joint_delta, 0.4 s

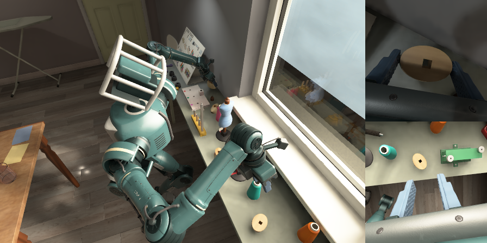R joints 112 44 -76 89 -90 106 7, 517 -241 336, 34 -2 -94, 58 -78 23, 36. L joints 54 119 -79 106 -98 43 41, 275 658 67, 33 31 -89, 68 -73 0, 80. Torso joints 274. Base. Camera 391 -597 941, -20 68 -71, 98 20 -8

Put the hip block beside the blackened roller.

R470521491542488471517500 L490477461491462457534490 T529 B500500500
